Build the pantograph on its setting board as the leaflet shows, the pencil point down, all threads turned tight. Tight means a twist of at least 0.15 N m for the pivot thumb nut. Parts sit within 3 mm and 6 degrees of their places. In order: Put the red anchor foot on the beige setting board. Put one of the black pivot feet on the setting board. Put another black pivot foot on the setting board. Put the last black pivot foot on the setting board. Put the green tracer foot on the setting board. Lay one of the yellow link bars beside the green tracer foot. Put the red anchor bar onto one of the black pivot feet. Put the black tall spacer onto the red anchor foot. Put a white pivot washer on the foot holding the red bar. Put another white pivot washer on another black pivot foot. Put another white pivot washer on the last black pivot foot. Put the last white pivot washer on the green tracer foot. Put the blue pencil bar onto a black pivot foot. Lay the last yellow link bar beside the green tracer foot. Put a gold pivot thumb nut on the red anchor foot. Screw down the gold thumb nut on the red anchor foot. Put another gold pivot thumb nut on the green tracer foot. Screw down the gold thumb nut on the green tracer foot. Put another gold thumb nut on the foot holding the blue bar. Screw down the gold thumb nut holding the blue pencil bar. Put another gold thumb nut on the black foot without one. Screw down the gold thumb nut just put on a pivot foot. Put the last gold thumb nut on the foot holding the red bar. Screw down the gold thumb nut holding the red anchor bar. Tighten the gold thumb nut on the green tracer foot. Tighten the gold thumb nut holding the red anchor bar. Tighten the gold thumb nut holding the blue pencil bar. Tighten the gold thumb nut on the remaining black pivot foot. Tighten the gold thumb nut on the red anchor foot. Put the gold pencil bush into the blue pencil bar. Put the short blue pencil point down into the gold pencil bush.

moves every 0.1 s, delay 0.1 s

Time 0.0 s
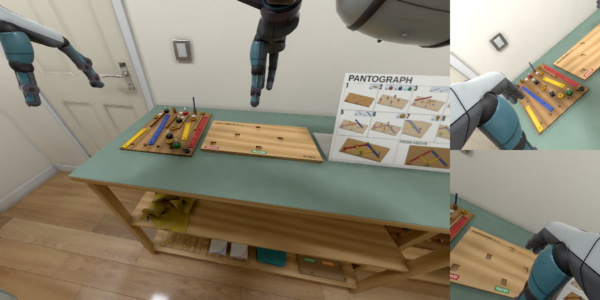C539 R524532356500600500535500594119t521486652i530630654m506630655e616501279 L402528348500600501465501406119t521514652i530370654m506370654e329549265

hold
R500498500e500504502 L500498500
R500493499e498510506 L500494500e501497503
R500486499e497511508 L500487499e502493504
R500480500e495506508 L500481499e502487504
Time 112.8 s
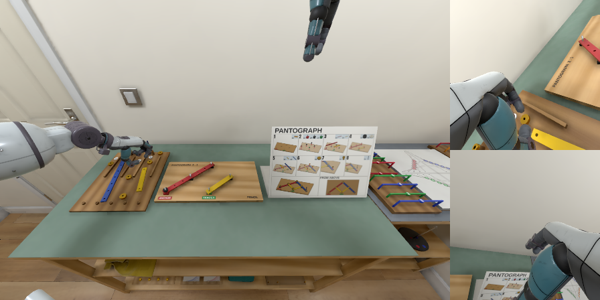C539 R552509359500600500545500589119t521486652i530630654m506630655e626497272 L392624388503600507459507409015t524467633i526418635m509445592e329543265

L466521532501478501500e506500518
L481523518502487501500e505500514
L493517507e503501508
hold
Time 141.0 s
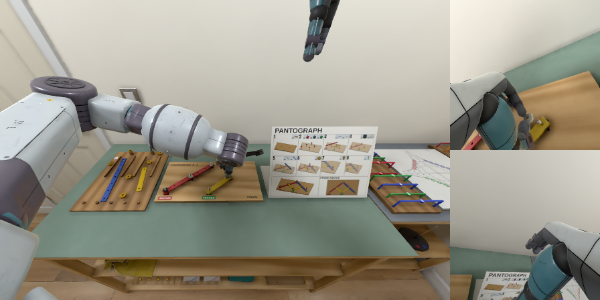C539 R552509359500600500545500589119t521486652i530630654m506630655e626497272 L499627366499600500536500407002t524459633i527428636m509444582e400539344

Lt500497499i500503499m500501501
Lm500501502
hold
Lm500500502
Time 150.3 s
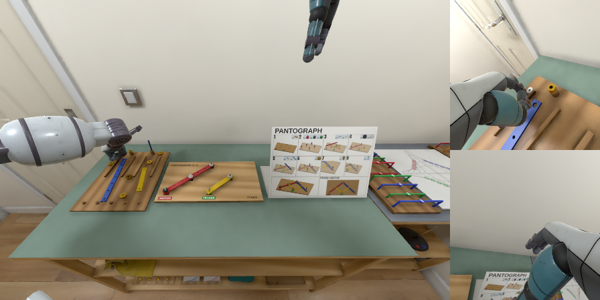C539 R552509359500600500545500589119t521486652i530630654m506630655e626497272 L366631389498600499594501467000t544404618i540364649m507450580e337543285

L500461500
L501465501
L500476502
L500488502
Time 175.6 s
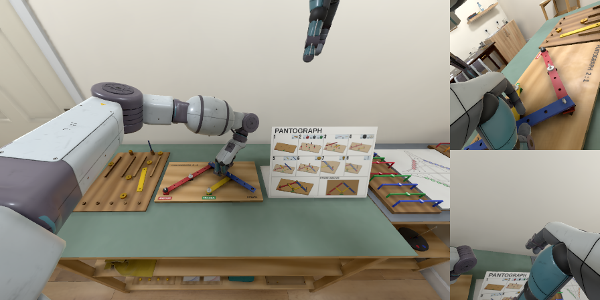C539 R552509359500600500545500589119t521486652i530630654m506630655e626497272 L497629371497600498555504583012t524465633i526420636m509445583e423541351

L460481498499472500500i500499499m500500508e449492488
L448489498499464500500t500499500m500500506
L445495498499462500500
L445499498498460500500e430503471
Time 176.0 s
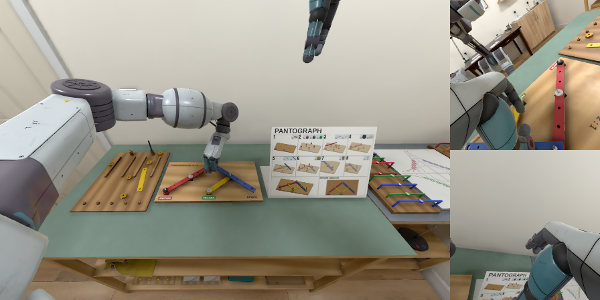C539 R552509359500600500545500589119t521486652i530630654m506630655e626498272 L480623371498600496515504599012t524464633i526419635m509446592e400540345

L446500498498460499500e431502466
L445500497499460499500e429502459
L444499497499460500500e433502455
L444500496499460500500e435501450
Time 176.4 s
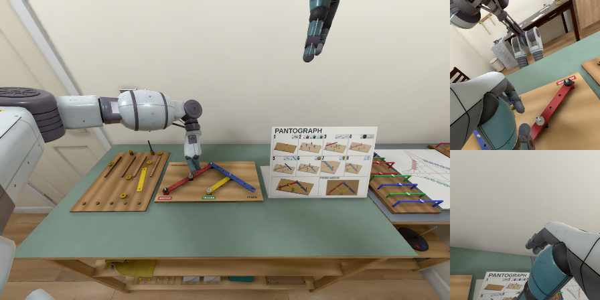C539 R552509359500600500545501589119t521486652i530630654m506630655e626498272 L458623369501600495460505592011t524464633i526419635m509446592e373541329

L445499498499461499500e440501447
L445502496499461499500e442504441
L446499498500461500500
L445501497500460500500
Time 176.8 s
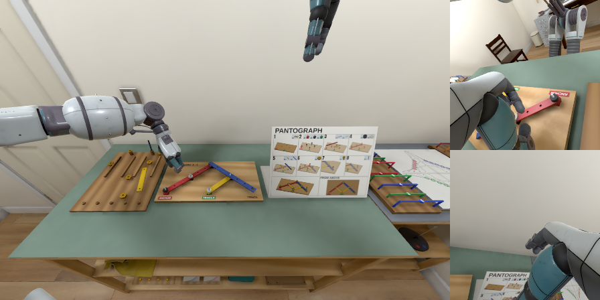C539 R552509359500600500545500589119t521486652i530630654m506630655e626497272 L436623368504600495418506557011t524464633i526419635m509446592e350541307

L446501496500461500500
L446501496500461500500
L447503497500462500500
L449509498501463500500
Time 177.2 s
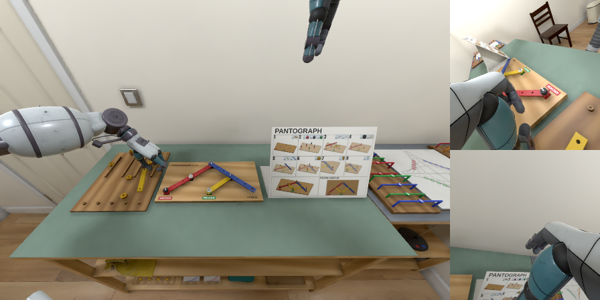C539 R552509359500600500545500589119t521486652i530630654m506630655e626498272 L415624367506600497400506507011t524464633i526419635m509446592e335543281

L454516498501466500500e481503446
L467522498501476500500e488504464
Re500502501 L482524499500487500500e495504484
L494516501500495500500
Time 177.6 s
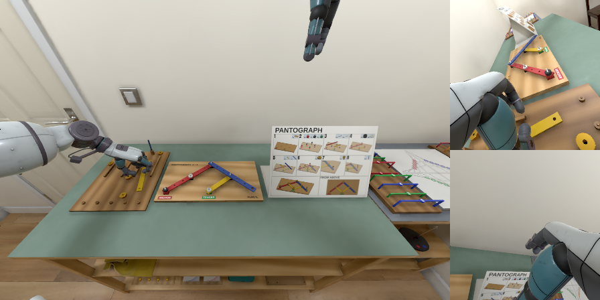C539 R552508359500600500545500589119t521486652i530630654m506630655e626497272 L400630366507600500404506472011t524464633i526419635m509446592e329543266

L499508501
hold
hold
hold
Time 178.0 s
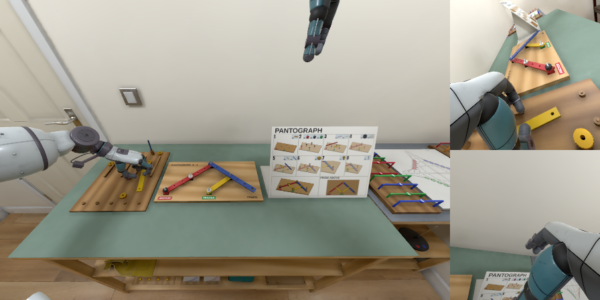C539 R552509359500600500545500589119t521486652i530630654m506630655e626498272 L400633366506600500405506471011t524464633i526419635m509446592e329543266

L501508495503500501500
L503516492504500502500
L502518493
L501514497502500500500
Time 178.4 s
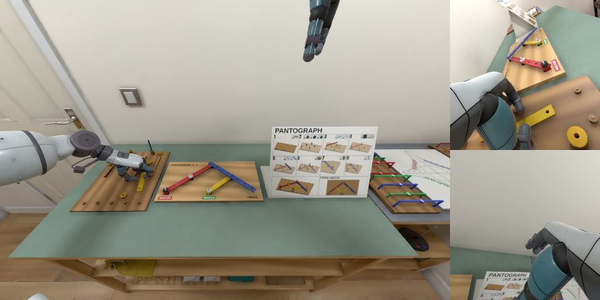C539 R552509359500600500545500589119t521486652i530630654m506630655e626498272 L401637364504600503405505471011t524464633i526419635m509446592e329543265

L500508500
hold
hold
hold
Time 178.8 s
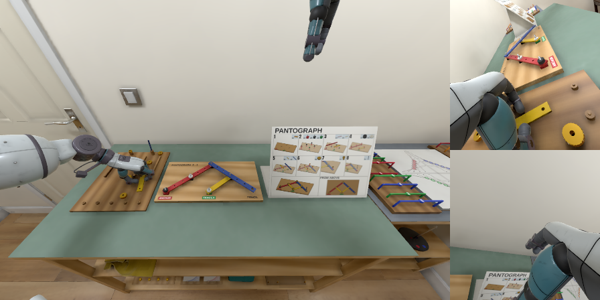C539 R552509359500600500545500589119t521486652i530630654m506630655e626498272 L401639364505600504405506471011t524464633i526419635m509446592e329543265

Lt500498500i500503500
Lt500496500i500505500
hold
Li500505500
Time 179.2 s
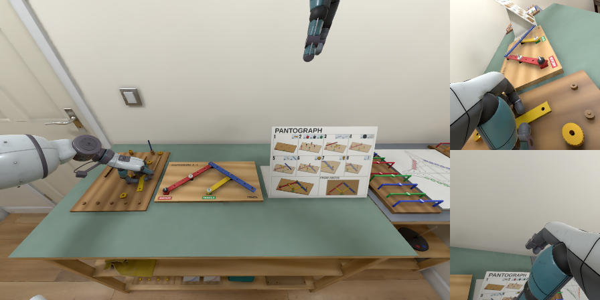C539 R552509359500600500545500589119t521486652i530630654m506630655e626498272 L401639364505600504405506471007t524461633i526423635m509446592e329543265

Li500505500
Lt500502499i500501499
Lt501499498i501502498m500500498
Li501502498m500500496
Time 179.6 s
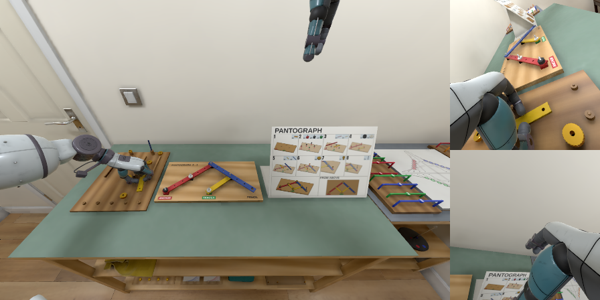C539 R552509359500600500545500589119t521486652i530630654m506630655e626498272 L401639364505600504405506471007t524462633i527425635m509446592e329543265

Lt501495499i501504499
Lt500495499i500505499m500500496
Lm500500496
Lt500494498i501506498m500500496
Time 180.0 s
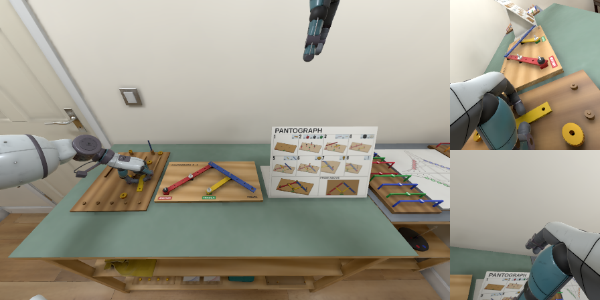C539 R552509359500600500545500589119t521486652i530630654m506630655e626498272 L401639364505600504405506471006t524462633i526425635m509446587e329543265

Lt500493498i501507497m500500496
L500499500m500500496
L501488500
L503475500500499500500t501492497m500499497
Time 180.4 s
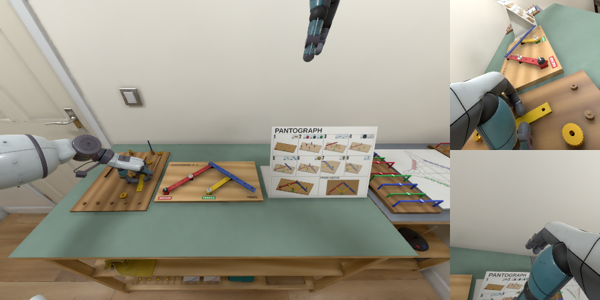C539 R552509359500600500545500589119t521486652i530630654m506630655e626498272 L401638364505600504405506471006t524462633i526425636m509446582e329543264

L512462499500497500500
L524458496500494500500
L539463494500491500500m500499498e499499497
L550473494500488500500e501500504
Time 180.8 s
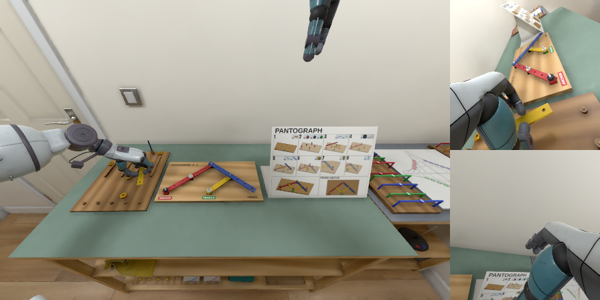C539 R552509359500600500545500589119t521486652i530630654m506630655e626498272 L409623363505600505407506463006t524461633i526425636m509445580e328542261

L557483494500486500500e504499512
L558492493500486500500e505498519
L557497492500486499500e507499524
L555499493500486499500e509500528
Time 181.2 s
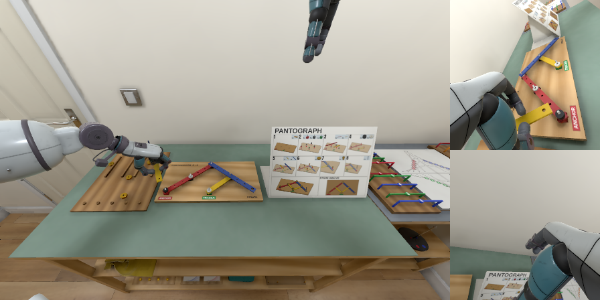C539 R552509359500600500545500589119t521486652i530630654m506630655e626498272 L432618361503600505416506447007t524461633i526425636m509444578e330542268

L553500493500486499500
L552501493501487499500
L553502494501487499500
L554504494501487500500
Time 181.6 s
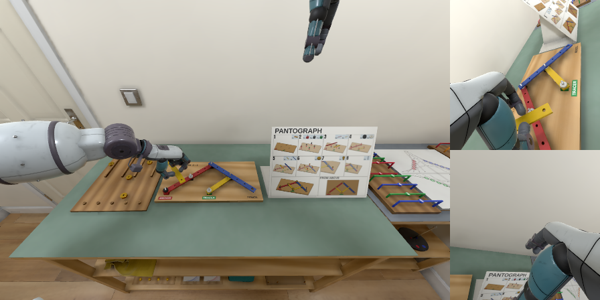C539 R552509359500600500545500589119t521486652i530630654m506630655e626498272 L453618358503600506427507432007t524461633i526425636m509444578e335542282

L554510494500486500500
L550514494500487499500e531506552
L535519496500491499500
L518519498501495500500
